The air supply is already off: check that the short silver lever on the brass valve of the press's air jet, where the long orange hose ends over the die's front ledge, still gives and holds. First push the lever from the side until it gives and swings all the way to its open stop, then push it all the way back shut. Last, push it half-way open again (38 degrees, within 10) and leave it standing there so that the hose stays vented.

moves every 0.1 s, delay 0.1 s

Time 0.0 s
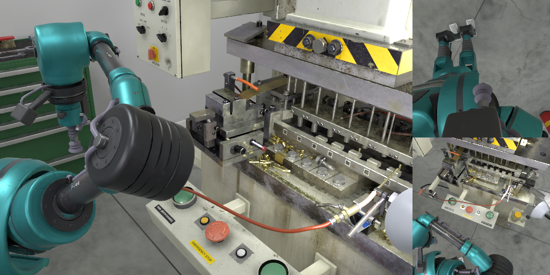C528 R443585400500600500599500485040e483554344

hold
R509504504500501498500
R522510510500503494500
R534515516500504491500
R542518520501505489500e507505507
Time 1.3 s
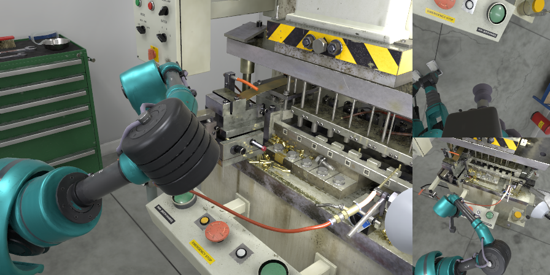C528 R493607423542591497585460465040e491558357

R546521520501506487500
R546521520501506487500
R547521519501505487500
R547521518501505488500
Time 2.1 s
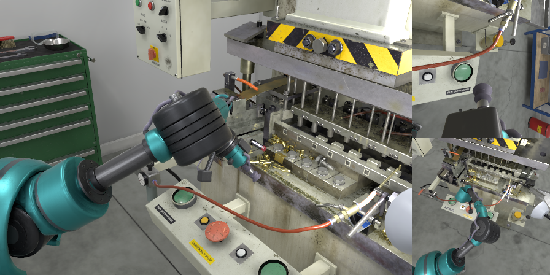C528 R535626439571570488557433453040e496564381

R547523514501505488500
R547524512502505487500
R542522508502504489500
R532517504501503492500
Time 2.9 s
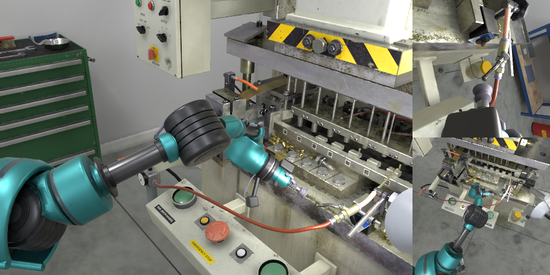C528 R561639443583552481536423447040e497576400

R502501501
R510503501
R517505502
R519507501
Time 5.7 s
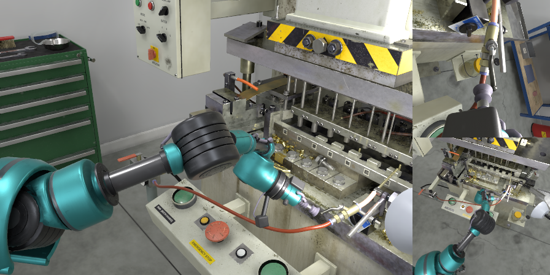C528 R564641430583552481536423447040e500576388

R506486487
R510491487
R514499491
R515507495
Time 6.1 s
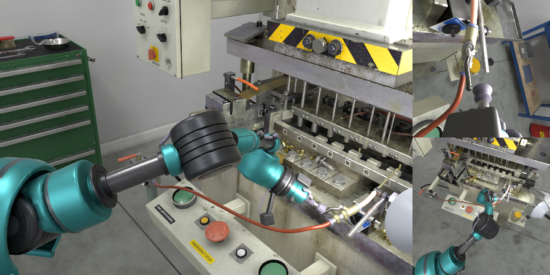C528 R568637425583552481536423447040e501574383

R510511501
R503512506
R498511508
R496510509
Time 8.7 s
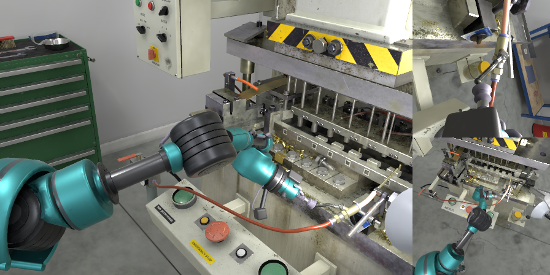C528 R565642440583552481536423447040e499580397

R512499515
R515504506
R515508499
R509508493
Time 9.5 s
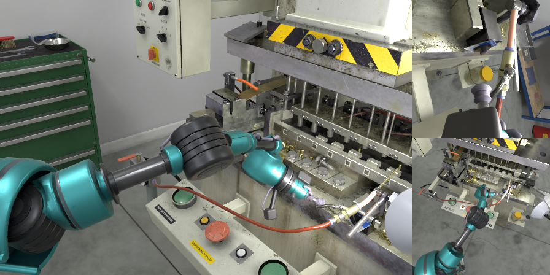C528 R571646439583552482536423447040e499584399

R497503486
R497501490
R498501491
hold
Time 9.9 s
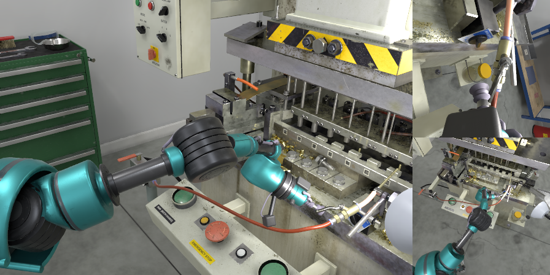C528 R570647435583552482536423447040e500582395

hold
hold
R498501504
R496501510
R491497511
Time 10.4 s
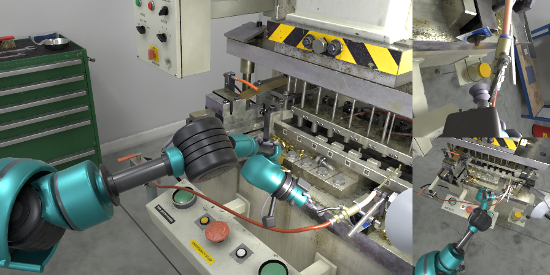C528 R569647436583552481536423447040e500583397

R484491508
R474483505
R466477503e496477489
R461473503e495476487
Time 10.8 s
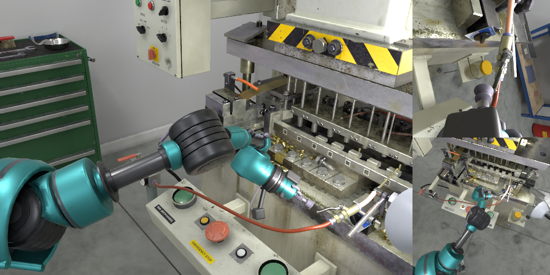C528 R560641439583552481536423447040e498575395

R459471503e493476490
R463474502
R470479502
R483488501
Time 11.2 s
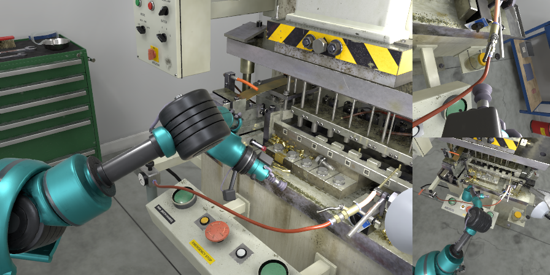C528 R543630440583552482536424447040e495566392

hold
R500500500
hold
hold
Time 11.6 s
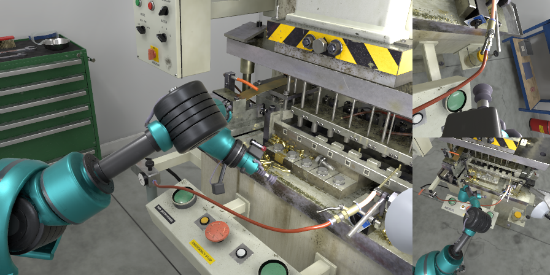C528 R541628441583552481536423447040e494565392

hold
hold
hold
hold
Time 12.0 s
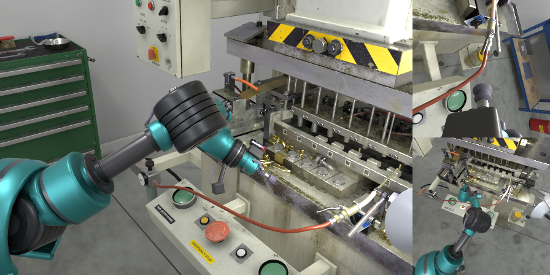C528 R541628441583552481536423447040e494565392

hold
hold
hold
hold
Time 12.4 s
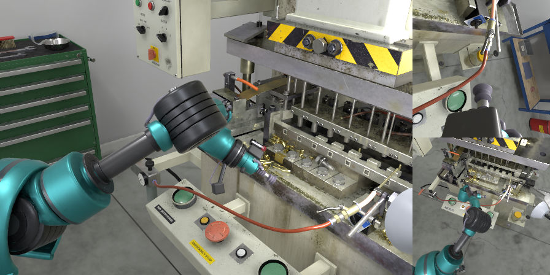C528 R541628441583552481536423447040e494565392

done
